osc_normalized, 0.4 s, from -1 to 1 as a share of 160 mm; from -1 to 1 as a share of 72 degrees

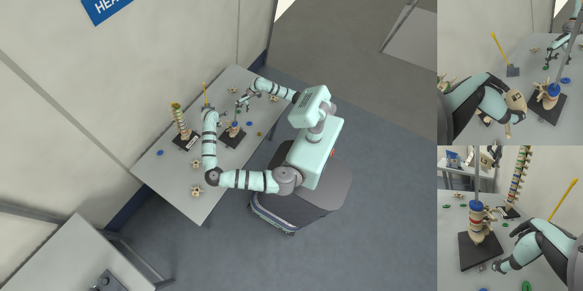R 523 -168 853, -25 42 -87, 82 56 4, 41, tips 13 3 105, 12 76 105, 5 36 62. L 555 61 980, -34 -19 -92, -86 46 22, 27, tips 13 -11 104, 13 -65 105, 5 -38 53. Base. Camera 135 634 2056, 28 -37 -89, -84 -54 -4

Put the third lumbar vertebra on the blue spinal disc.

[0.000, 0.005, 0.001, -0.002, 0.000, 0.000, -0.01, 0.000, 0.000, 0.000, 0.000, 0.000, 0.000, 0.000, 0.000, 0.000, 0.001, 0.006, -0.001, 0.000, 0.000, 0.000, 0.69, 0.000, 0.000, 0.000, 0.000, 0.000, 0.000, 0.000, 0.000, 0.000, 0.085, 0.703, -0.190]
